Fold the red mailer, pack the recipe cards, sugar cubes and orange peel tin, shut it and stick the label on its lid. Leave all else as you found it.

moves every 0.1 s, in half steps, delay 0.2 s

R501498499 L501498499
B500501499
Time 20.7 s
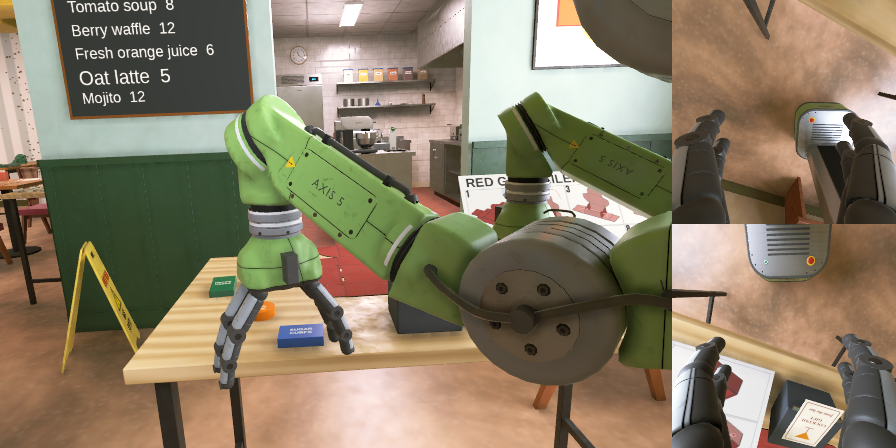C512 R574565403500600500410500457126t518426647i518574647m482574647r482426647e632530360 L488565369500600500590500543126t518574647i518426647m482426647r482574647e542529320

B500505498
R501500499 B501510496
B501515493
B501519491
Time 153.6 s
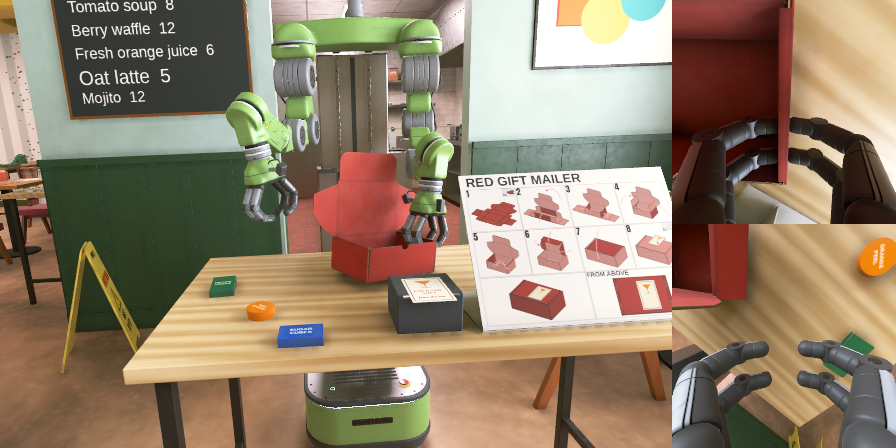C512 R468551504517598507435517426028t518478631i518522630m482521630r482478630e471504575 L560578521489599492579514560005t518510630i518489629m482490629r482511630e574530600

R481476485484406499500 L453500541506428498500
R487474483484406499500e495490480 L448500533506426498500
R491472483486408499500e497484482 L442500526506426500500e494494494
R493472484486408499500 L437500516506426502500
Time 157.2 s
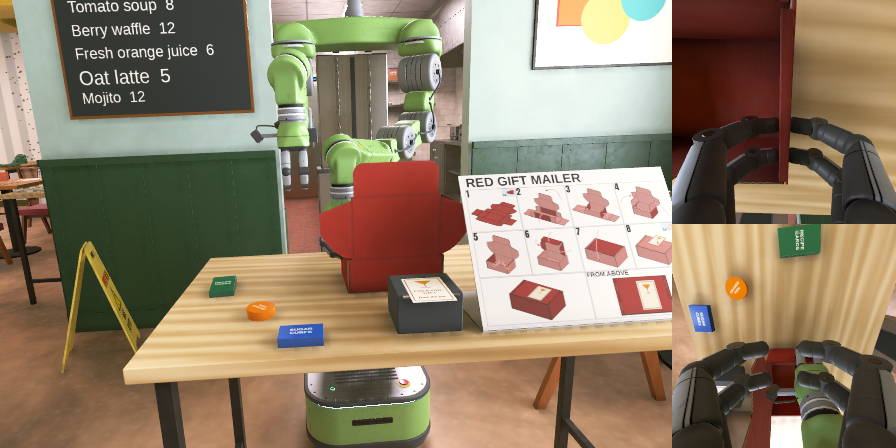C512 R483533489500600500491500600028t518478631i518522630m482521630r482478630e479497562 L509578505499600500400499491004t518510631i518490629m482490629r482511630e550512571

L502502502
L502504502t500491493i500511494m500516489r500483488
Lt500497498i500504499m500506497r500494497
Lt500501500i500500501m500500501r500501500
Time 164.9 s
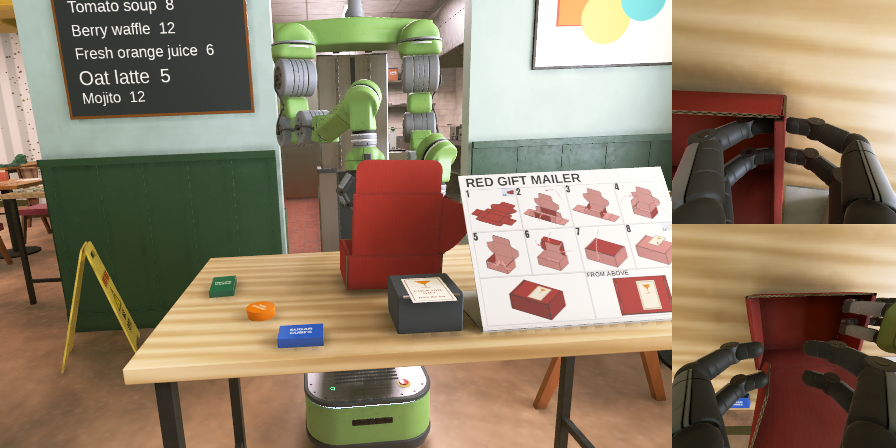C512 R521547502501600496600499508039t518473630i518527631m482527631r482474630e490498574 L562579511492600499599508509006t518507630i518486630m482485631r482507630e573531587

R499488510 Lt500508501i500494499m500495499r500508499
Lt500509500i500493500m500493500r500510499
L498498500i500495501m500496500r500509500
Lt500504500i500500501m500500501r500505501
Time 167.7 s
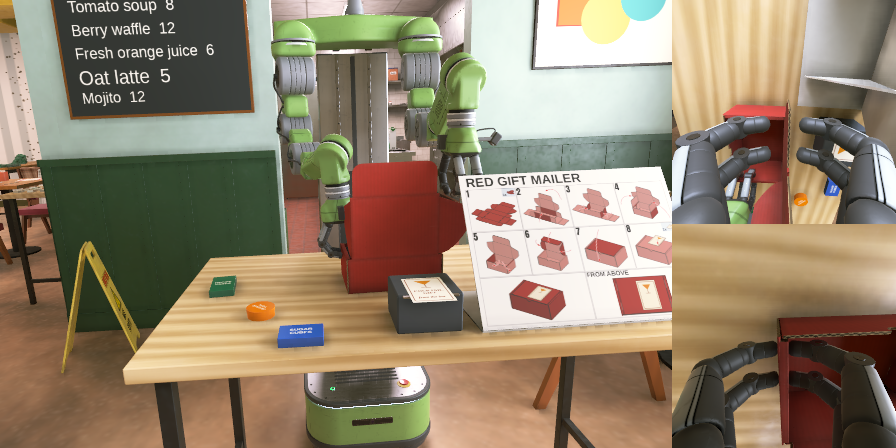C512 R509578507507600500599493509006t518488630i518510630m482510630r482488630e483521581 L573541485499600501509501400028t518522630i518478631m482478631r482522631e574503557

R500512504t500512493i500479486m500479486r500521487e500510496 L494530524498476500500
L492508530496454500500t500501500i500499500m500499500r500501500
L484504533500436500500
L480498525502422500500
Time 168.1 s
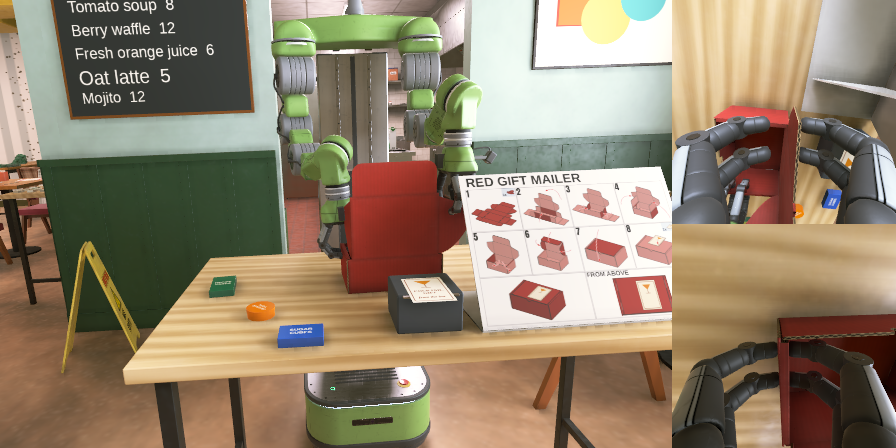C512 R509578507507600499599493509005t518489629i518509629m482509630r482488629e483522581 L572550489499600500521500402028t518522630i518478631m482478631r482522631e574504563

L474500524502414500500r500501500
L469500520502410500500i500499500m500499500
L465500516502410502500
L463500510502410502500t500499500i500499500m500499500r500501500
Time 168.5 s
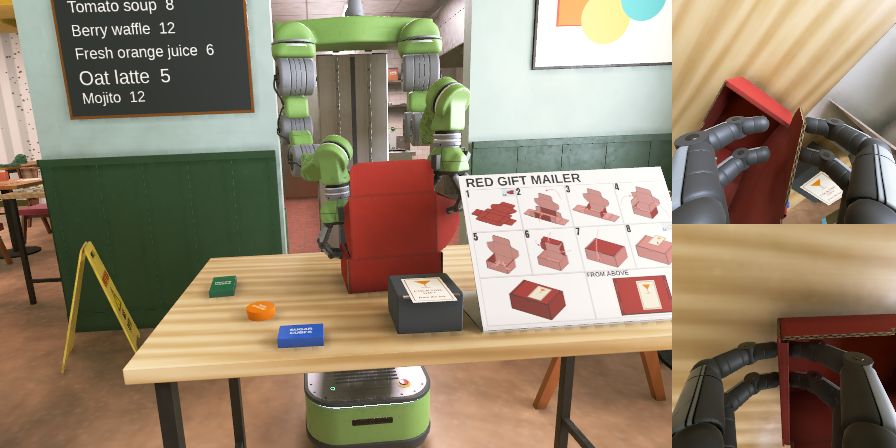C512 R509578507507600500599493509005t518489629i518509629m482509630r482488629e483523581 L568550494499600499566500425031t518525631i518477631m482477631r482523631e573503570

L460500501502408500500
L462500500502414500500t500500499i500499500m500498500r500502500e486494495
L475500510500448500500
L484500523500482500500t500501499i500498499m500498499
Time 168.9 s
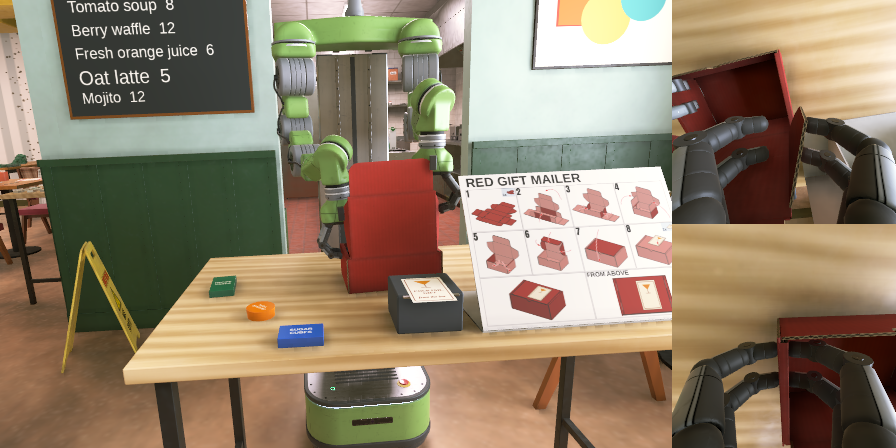C512 R509578507507600500599493509005t518489629i518509629m482509630r482488629e483523580 L559550496499600500600501493033t518525631i518476631m482476631r482524631e570499572

L480502529498498502500i500498500r500501500
L472506528496500502500t500501500i500498500m500498500r500502500
L463510512494500500500
L456510493494500500500i500498500r500500499
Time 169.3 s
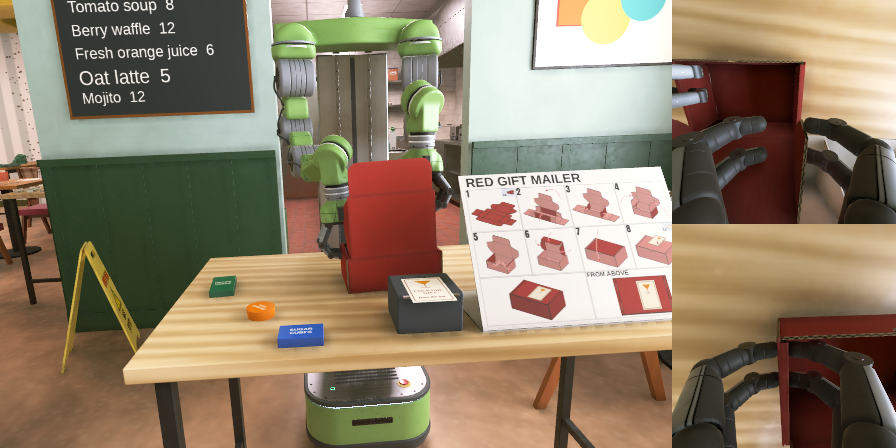C512 R509578507507600500599493509005t518489629i518509629m482509630r482488629e483523581 L555550500499600499600501509036t518526630i518475630m482475630r482526631e569500575

L457510479494500500500t500501500m500499500
L462510467494500500500i500499500r500498499
L471508460494500500500r500497499
L479506457494502500500
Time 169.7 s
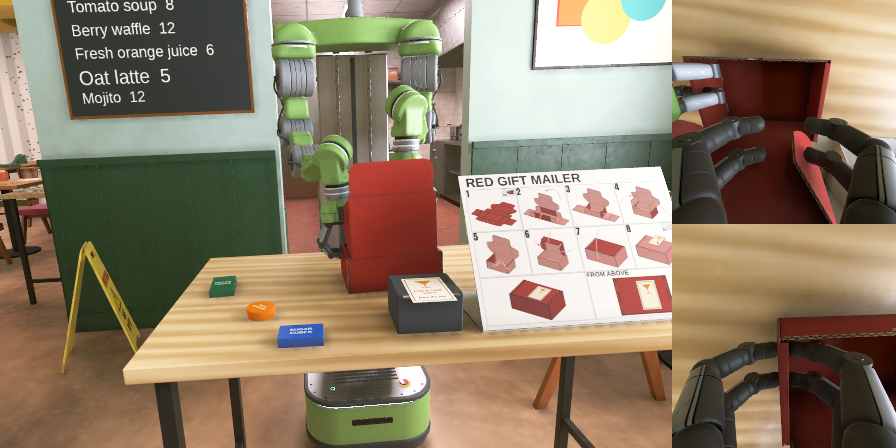C512 R509578507507600500599493509004t518489629i518509629m482509630r482488629e483523580 L546552498500600494600501509039t518527630i518473631m482473631r482530631e566502576

R502512504 L491506457r500497499
L500504466r500497499
L502500504
Rt500509494i500484490m500484490r500517490 L501494544
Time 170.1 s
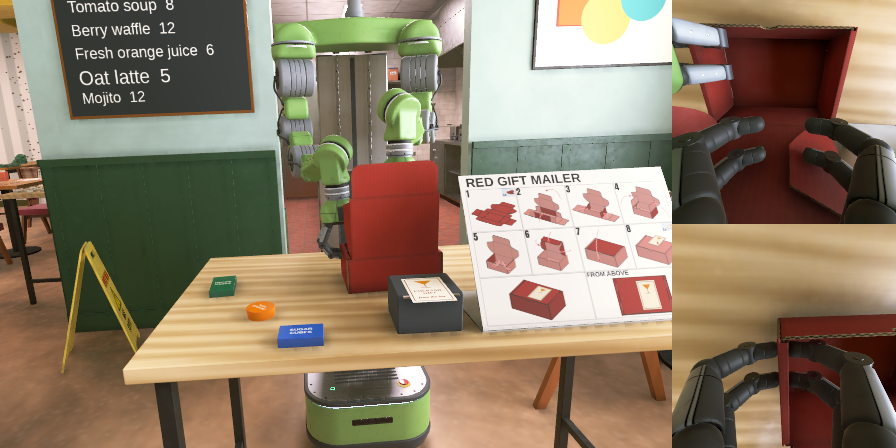C512 R509578507507600500599493509005t518489629i518509629m482509630r482488629e483523580 L542554489500600491600501509039t518528630i518473631m482473631r482528630e563501568

R502508504t500503498i500494497m500494497r500506497 L512488563502500500500r500498500
R502506504t500499500i500500501m500500501r500500501 L528480564508500501500
R500504504t500499500i500501500m500501500r500499500 L546466559512500501500r500499501
R500500504t500498500i500502500m500502500r500498500 L555450554512500501500
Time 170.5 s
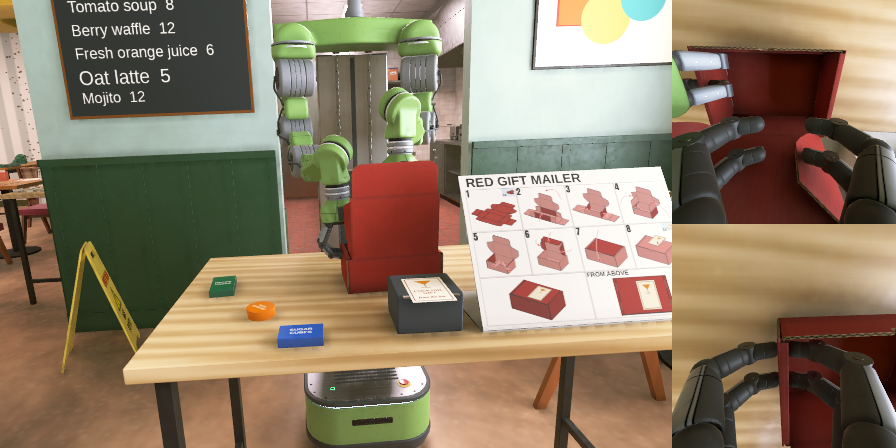C512 R509578507507600500599493509005t518488629i518509630m482509630r482488629e483523580 L544552498500600492600501509039t518528630i518473631m482473631r482526630e565502574

R500498504t500497500i500502500m500502500r500497500 L537442546508500501500r500501501
R500490504t500494501i500507500m500507500r500494500 L517446541
R498458502t500494501i500508500m500508500r500494501 L533474540504500498500
R494430504t500497501r500497501 L560502540r500501500
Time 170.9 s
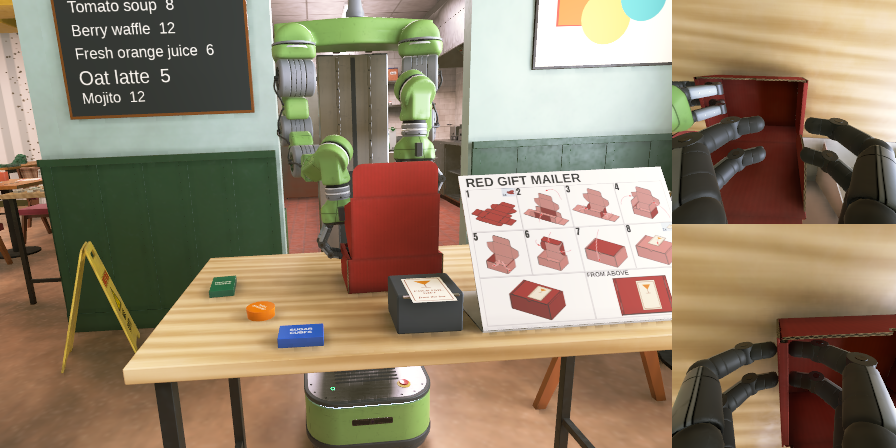C512 R509578507507600501599493509011t518485629i518512630m482512630r482485630e483523580 L552542508498600497600502509039t518528630i518473631m482473631r482526631e569500582

R471424514i500503501 L574514541
R449434521 L574516539
R459462515 L544510525
R484488507 L513502509
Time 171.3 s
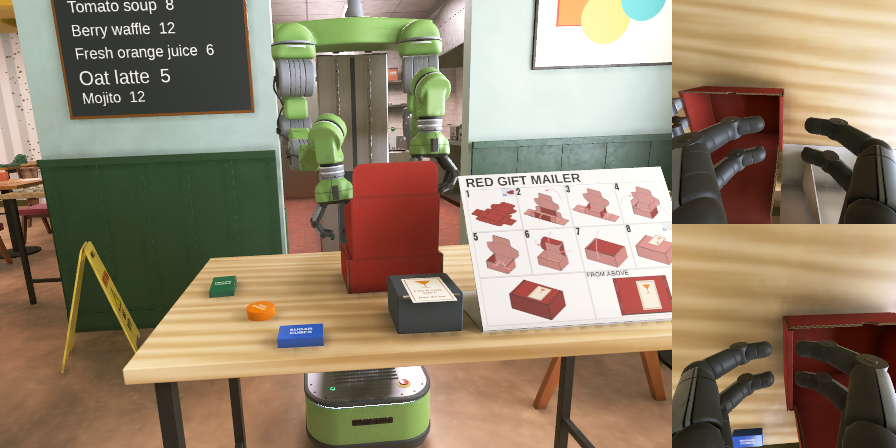C512 R505564509507600500599493509022t518481630i518519630m482519630r482481631e483518582 L565542516499600498600502509039t518528630i518473631m482473631r482527631e572505589

hold
L500500500
hold
hold
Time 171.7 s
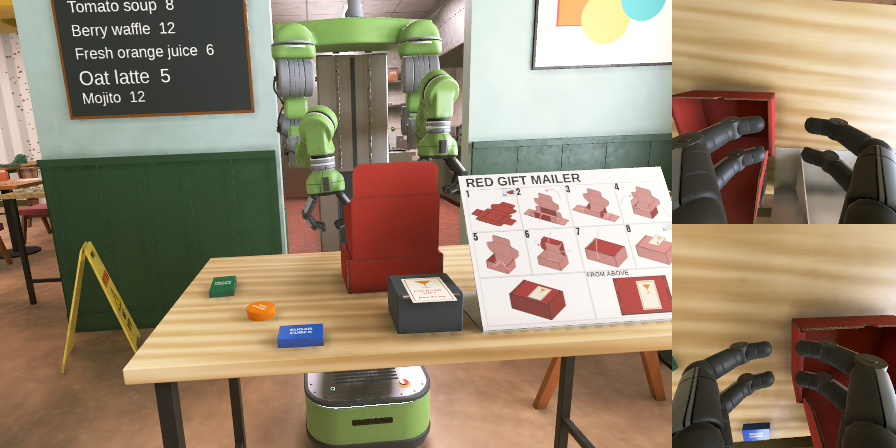C512 R501561510507600500599493509022t518481630i518519631m482519630r482481631e481516583 L568543518499600499600501509039t518528630i518473631m482473631r482527631e574506591

R502498504 L502500506
hold
hold
hold
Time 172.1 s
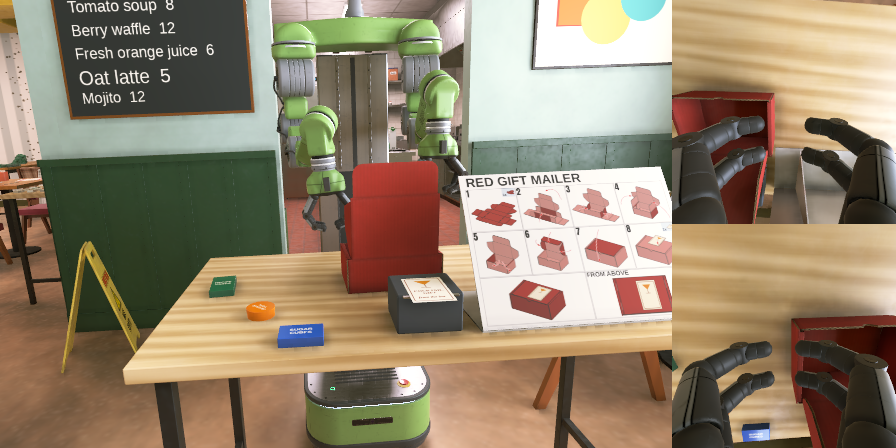C512 R501561510507600500599493509022t518481630i518519631m482519630r482481631e481516583 L569543519499600499600501509039t518528630i518473631m482473631r482527631e574506592

Lt500502502i500498502m500498502r500502502
Lt500510510i500488510m500488510r500512510
Lt500526516i500472516m500472516r500529516
Lt500535514i500465514m500465514r500535514
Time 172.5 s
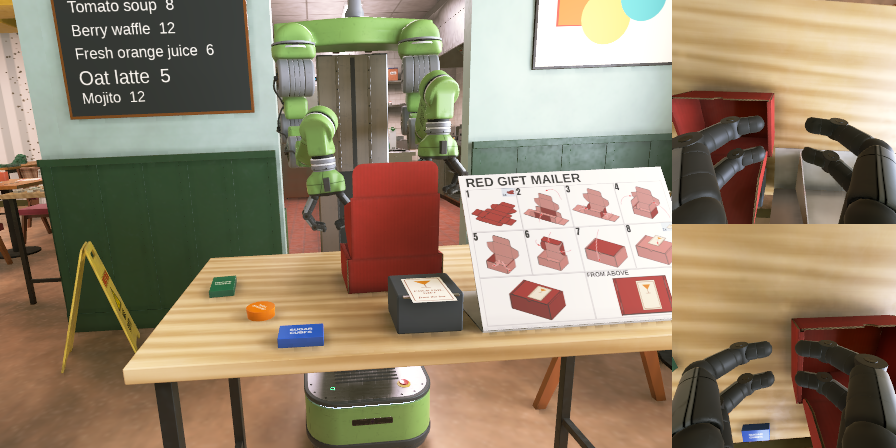C512 R501561510507600500599493509022t518481630i518519631m482519630r482481631e481516583 L569543519499600499600501509040t518528631i518472631m482472631r482528631e574506592

Lt500530506i500471506m500471506r500529506
Lt500519500i500482500m500482500r500518500
Lt500511499i500490499m500490499r500510499
Lt500506499
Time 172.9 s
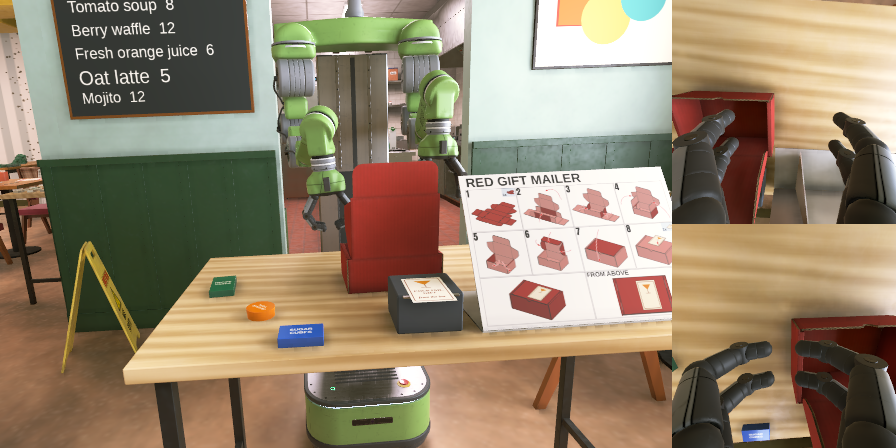C512 R501561510507600500599493509022t518481630i518519631m482519630r482481631e481516583 L569543519499600499600501509117t518566648i518434648m482434648r482567648e574506592

hold
hold
Rt500497503i500503503m500503503r500497503
Rt500485512i500515512m500515513r500484512
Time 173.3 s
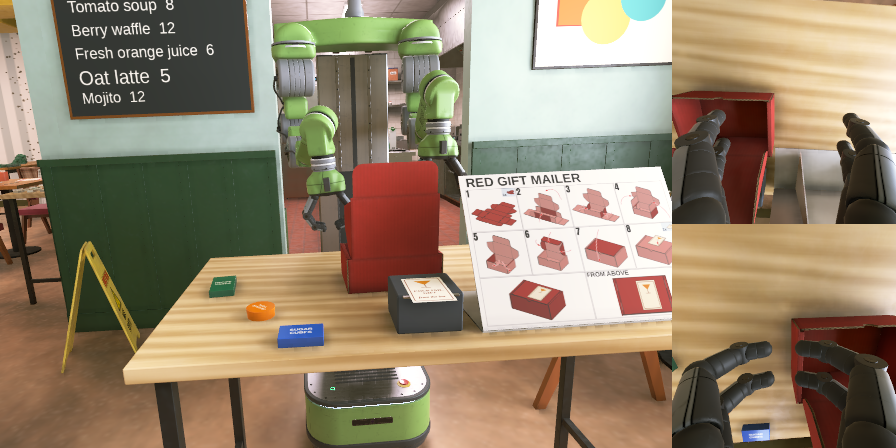C512 R501561510507600500599493509022t518481630i518519631m482519630r482481631e481516583 L569543519499600499600501509126t518574647i518426647m482426647r482574647e574506592

Rt500465517i500535517m500535518r500464517
Rt500454513i500545513m500545513r500455513
Rt500463504i500539504m500538504r500461504
Rt500478498i500523498m500523498
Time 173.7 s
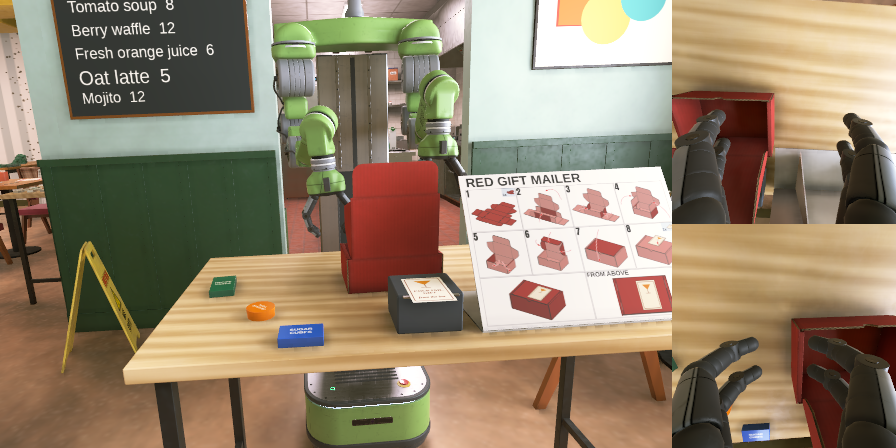C512 R501561510507600500599493509070t518456646i518543646m482543647r482457646e481516583 L569543519499600499600501509126t518574647i518426647m482426647r482574647e574506592

hold
Rt500497499r500497499
Rt500501500i500500499m500500499 L502498502
R474502496t500512500i500494500m500494500r500505500 L516514505
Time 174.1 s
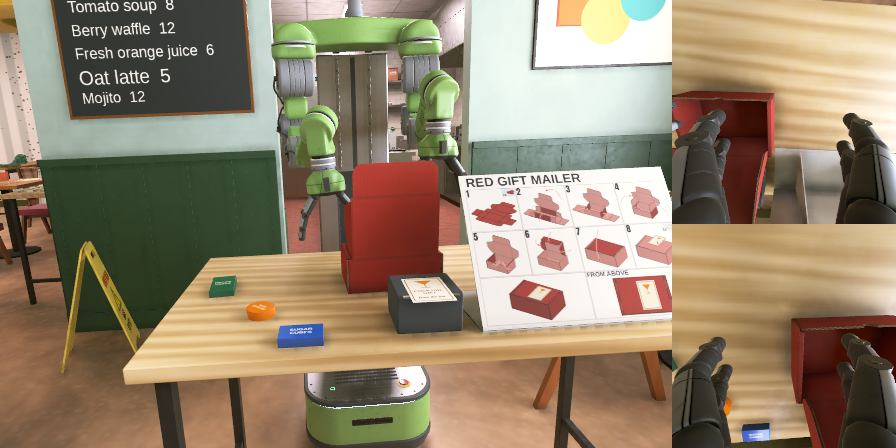C512 R501561510507600500599493509126t518426647i518573647m482573647r482427647e481516583 L569543519499600499600501509126t518574647i518426647m482426647r482574647e574506592

R431508485500498502500t500514500i500489500m500488500r500511500 L538542508
R403512480500496504500t500511500i500488500m500488500r500511500 L549558511
R399512477t500507500i500489500m500489500r500510500 L553560509
R399512477500498504500i500489500m500489500r500510500 L542544509
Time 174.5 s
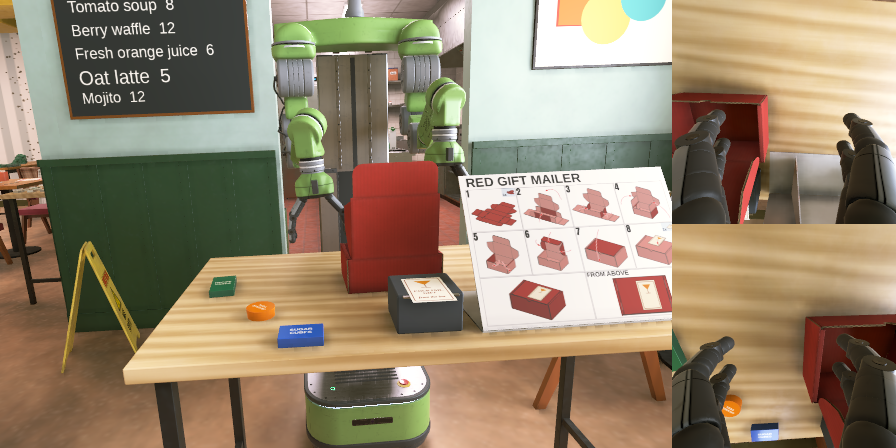C512 R491562508506600501599494510110t518438647i518565647m482565647r482435647e480517582 L574549520499600499600501509126t518574647i518426647m482426647r482574647e575510593

R397512477498498506500t500504500i500490500m500490500r500510500 L518518505
R397512479498496506500t500505500i500496500m500496500r500508500
R397512479t500506500i500497500m500497500r500503500
R397512477500498506500t500498500i500498500m500498500
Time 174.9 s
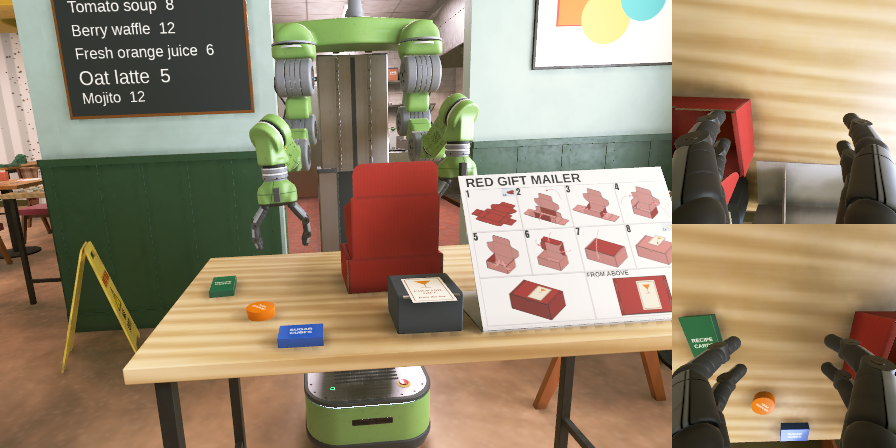C512 R472565503505600501599495512093t518444647i518553647m482553647r482445647e475518578 L581557521499600499600501509126t518574647i518426647m482426647r482574647e576517595

R399512477498496506500t500504501i500485500m500485500r500512500
R403510478498496506500t500500499i500499500m500499500r500501500
R409508480t500505500i500496500m500496500r500504500
R437506488t500501499i500506499m500506499r500495499
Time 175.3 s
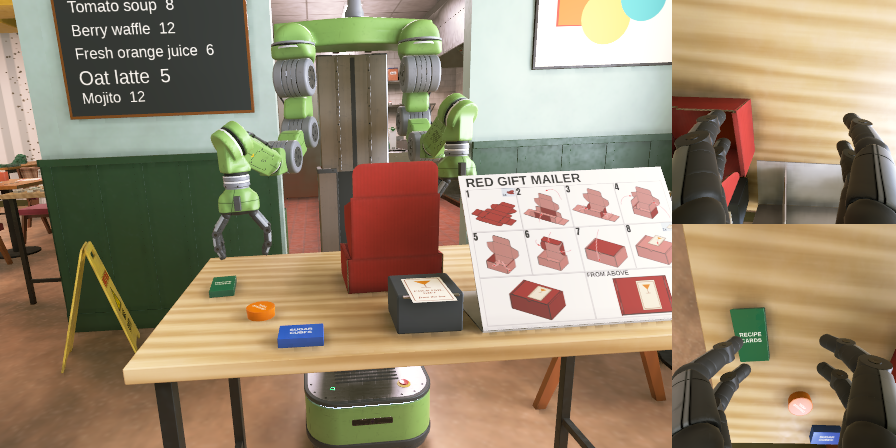C512 R447568497502600501599498515080t518448647i518545647m482544647r482454647e468519571 L581556521499600499600501509126t518574647i518426647m482426647r482574647e576517595

R474502496498500504500i500504500m500504500
Ri500504500
Rr500499500
Rm500501500
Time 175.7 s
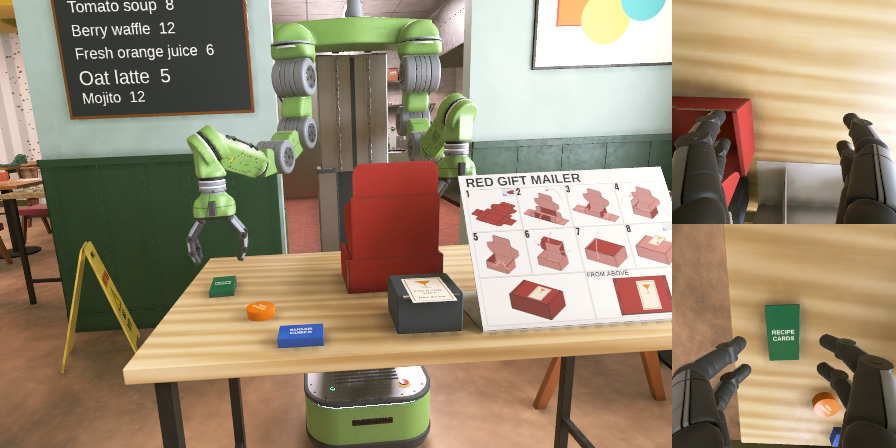C512 R436570495500600500599499516082t518450646i518549647m482548647r482450647e462518566 L581556521499600499600501509126t518574647i518426647m482426647r482574647e576517595

hold
hold
R500498500 L500500500
R500498500
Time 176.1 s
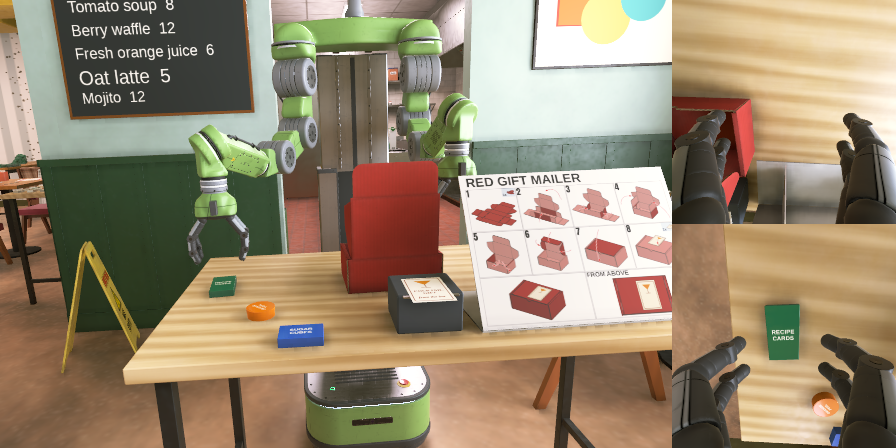C512 R436570495500600500599500516083t518450646i518549647m482550647r482450647e463519566 L581556521499600499600501509126t518574647i518426647m482426647r482574647e576516595

L502500500
hold
hold
R502522504500498500500t500501500
R502546506t500505500i500494500m500494500r500507500
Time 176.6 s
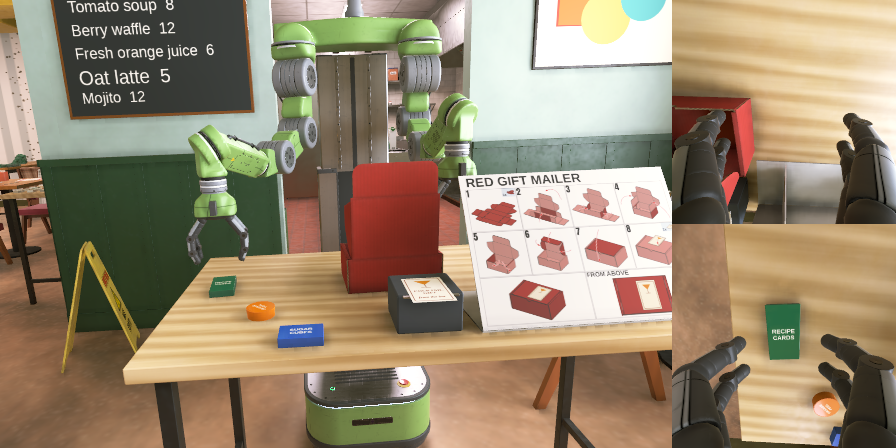C512 R436570494500600500599500515083t518450646i518549647m482550647r482450647e462518566 L581557520499600499600501509126t518574647i518426647m482426647r482574647e576517594

R502560506500498500500t500502500i500498500m500498500r500502500
R500562502t500505500i500493500m500493500r500507500
R500552502t500499500i500498500m500498500r500502500
R500536502t500505500i500495500m500494500r500505500
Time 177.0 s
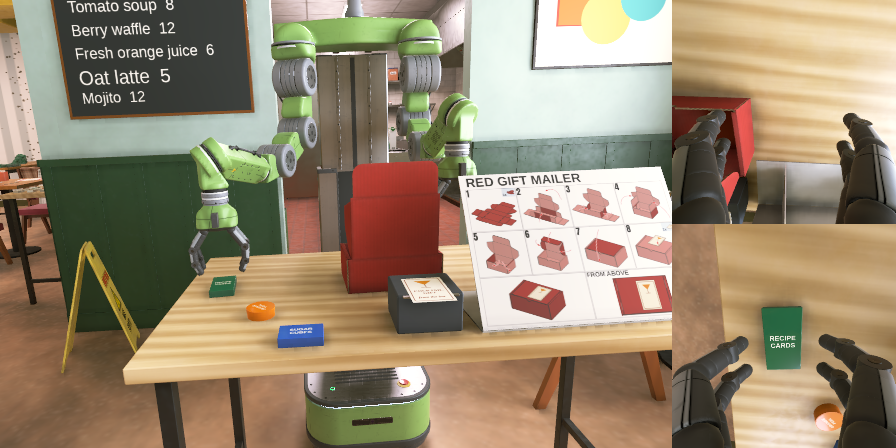C512 R436578495500600500599500517077t518453646i518546647m482547647r482454647e463522567 L581557520499600499600501509126t518574647i518426647m482426647r482574647e576517595

R502520504t500509500i500491500m500491500r500509500
R502508504t500511500i500488500m500488500r500512500
Rt500512500i500489500m500489500r500511500
Rt500506500i500491499m500491499r500509499
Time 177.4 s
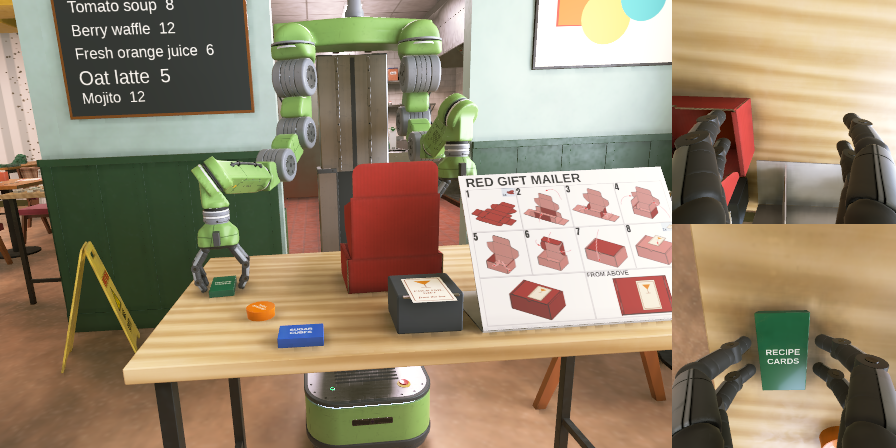C512 R436587495500600500599500517067t518458646i518541647m482541647r482459647e463524567 L581557520499600499600501509126t518574647i518426647m482426647r482574647e576517595

Rt500514497i500479495m500479495r500522495
Rt500523493i500466488m500466488r500534488
Rt500525492i500464486m500463486r500537486
R502494500m500464487r500536487
R502476500i500465487m500465487
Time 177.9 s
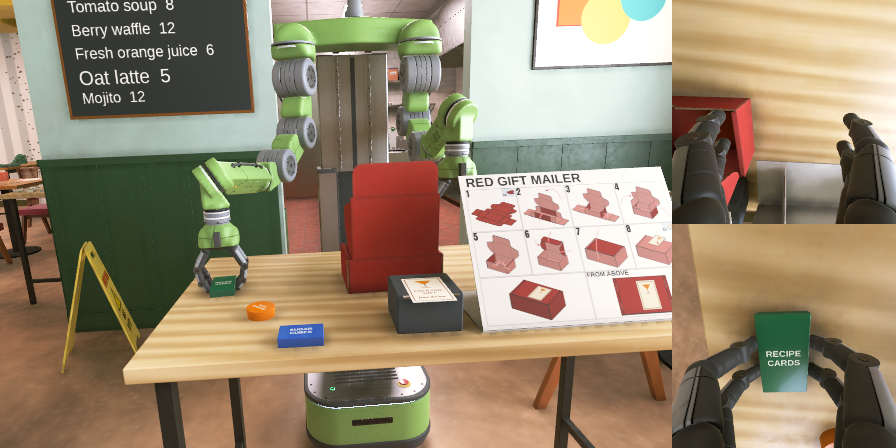C512 R436588495500600500599500517050t518467646i518533646m482533646r482467646e463525567 L581557520499600499600501509126t518574647i518426647m482426647r482574647e576517595

R500454502t500523493i500466488r500535488
R500424502
R500408502
R502436502
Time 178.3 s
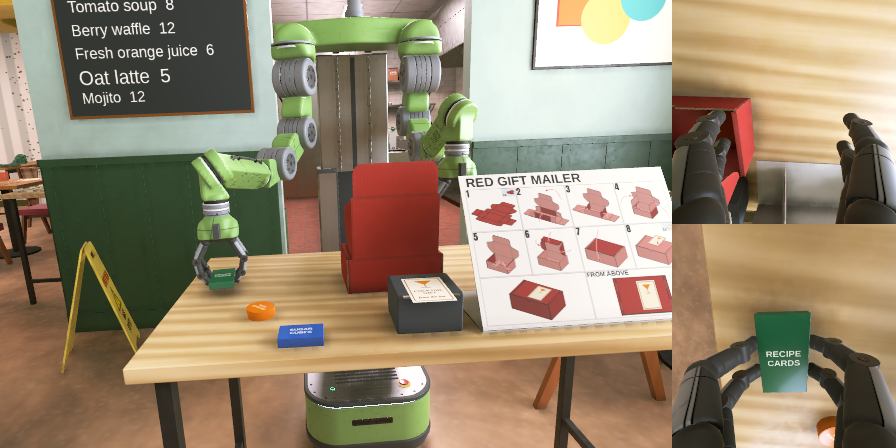C512 R436581495500600500599500517049t518467646i518533646m482533646r482467646e463523567 L581557520499600499600501509126t518574647i518426647m482426647r482574647e576517595

hold
hold
hold
R543488519
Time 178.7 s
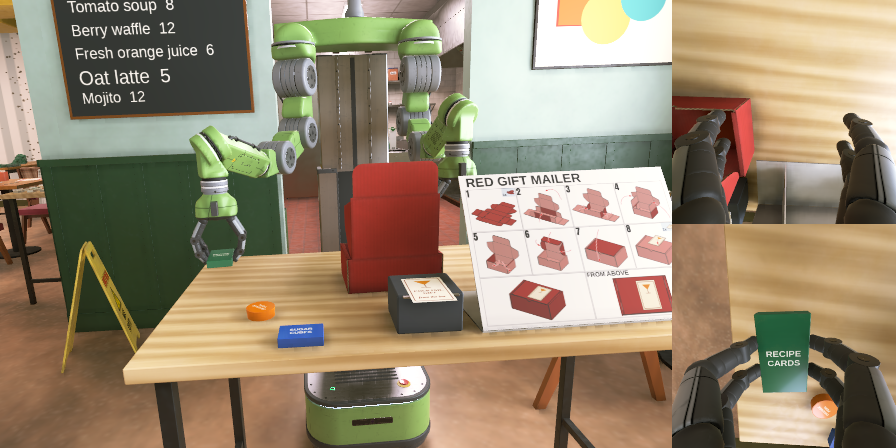C512 R436570495500600500599500517049t518467646i518533646m482533646r482467646e463519567 L581557520499600499600501509126t518574647i518426647m482426647r482574647e576517595

R584478537500502500500m500466488r500534488
R601476547e541510551
R603476547500502500500
R601478543502504498500
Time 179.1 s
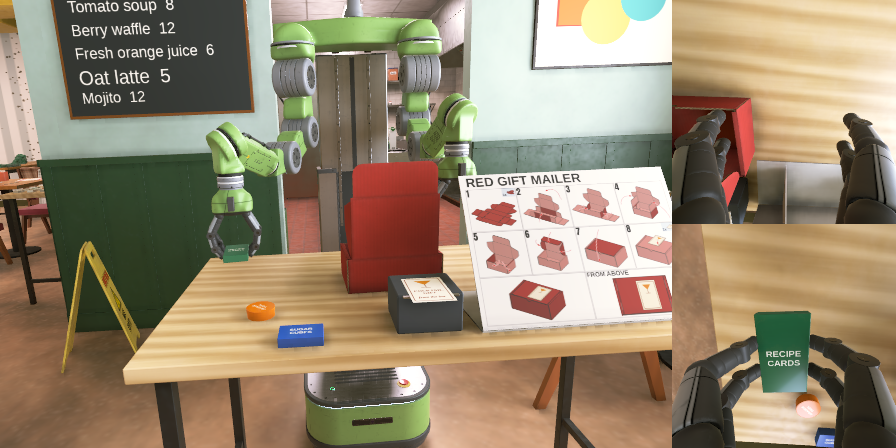C512 R447568500499600500599501516049t518467646i518533646m482533646r482467646e467519572 L581557520499600499600501509126t518574647i518426647m482426647r482574647e576517595

R600480541
R602482535502502498500
R606486531
R609490525500502498500
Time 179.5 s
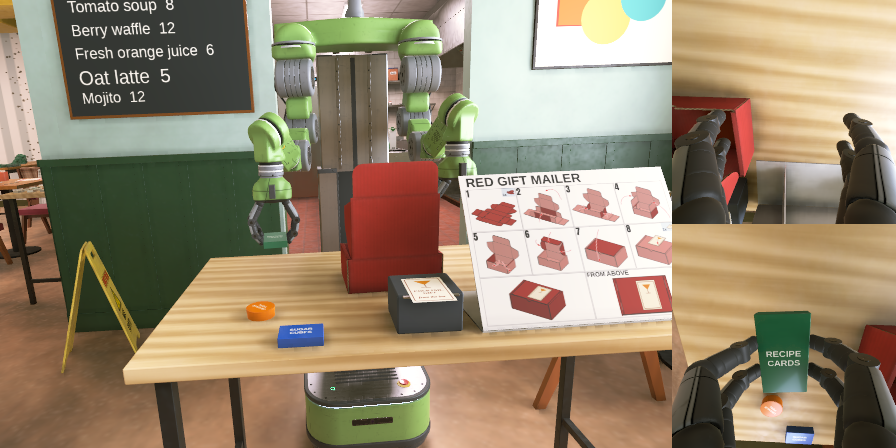C512 R469563509499600500599501514049t518467646i518533646m482533646r482467646e475519583 L581557520499600499600501509126t518574647i518426647m482426647r482574647e576517594

R609494519
R609498513502502498500
R610498509502504498500
R610498499
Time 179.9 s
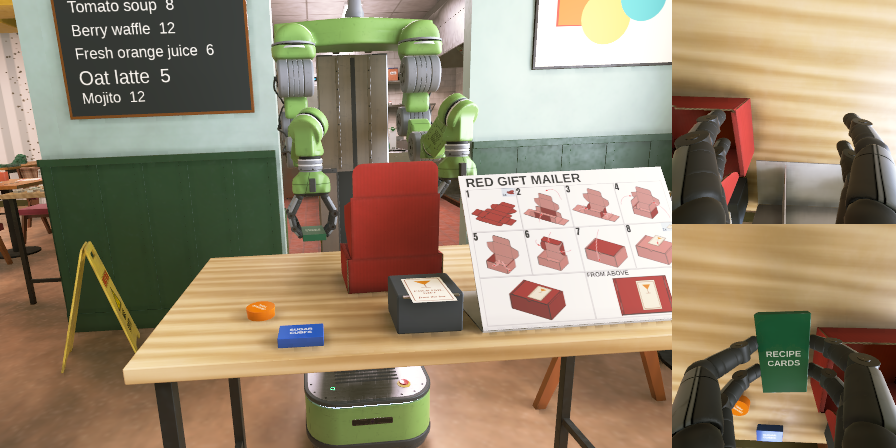C512 R493562513499600500599501513049t518467646i518533646m482533646r482467646e479517587 L581557520499600499600501509126t518574647i518426647m482426647r482574647e576517594

R609498487500502498500
R606498471
R601498458498502498500
R593498454498504498500
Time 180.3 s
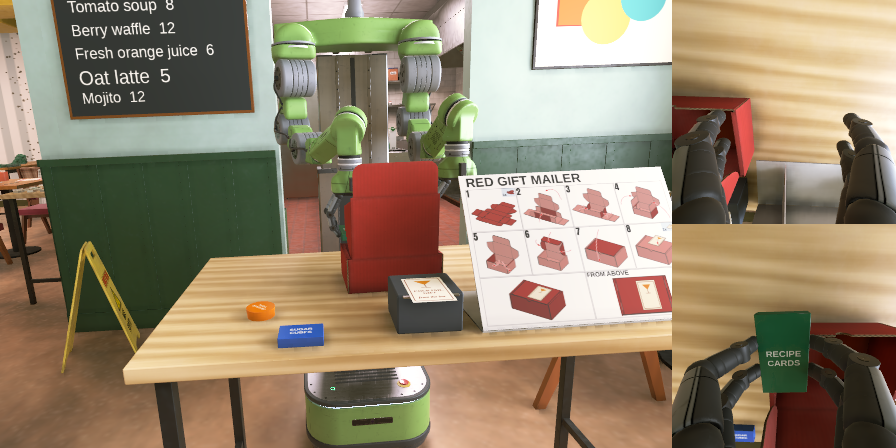C512 R516562512499600501599501511049t518467646i518533646m482533646r482467646e486514582 L581557520499600499600501509126t518574647i518426647m482426647r482574647e576517594

R579502455
R548524465
R518550477
R501560488
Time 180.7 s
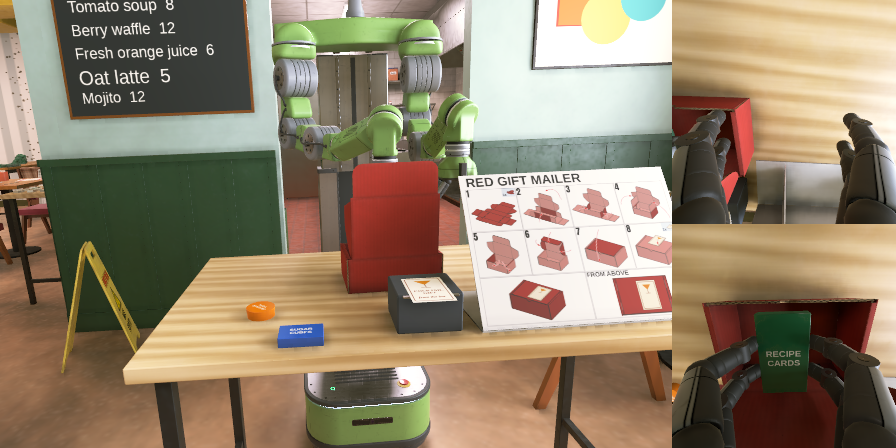C512 R535563502499600501600501509049t518467646i518533646m482533646r482467646e497510569 L581557520499600499600501509126t518574647i518426647m482426647r482574647e576517594

R496556496
R498554500
R498552500
R500546500
